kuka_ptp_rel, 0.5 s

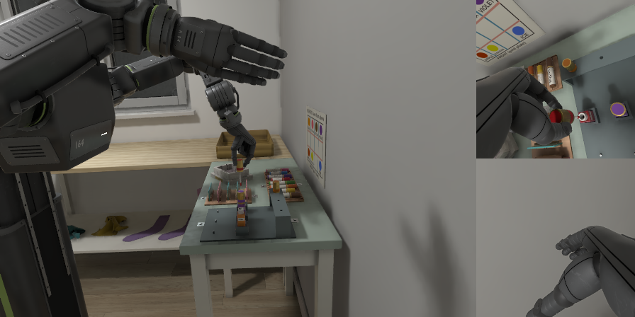R joints 61 71 -33 134 -132 72 -32, 522 -240 435, 72 66 -20, 60 -74 -29, 81, tips 13 -10 103, 18 89 104, 3 90 105, -11 90 102, -24 88 86. L joints 115 34 -125 115 79 -68 105, 476 131 156, -26 -10 -96, -87 -41 28, 9, tips 13 -23 104, 13 -53 106, 5 -37 54, -8 -35 49, -18 -35 44. Torso joints 709. Base. Camera 508 -695 398, -4 96 -27, 100 3 -6

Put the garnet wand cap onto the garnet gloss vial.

L: PTP_REL {A1 -2.65, A2 -8.08, A3 -3.83, A4 -6.73, A5 9.80, A6 -5.24, A7 35.55}
L: GRIP(0.0)
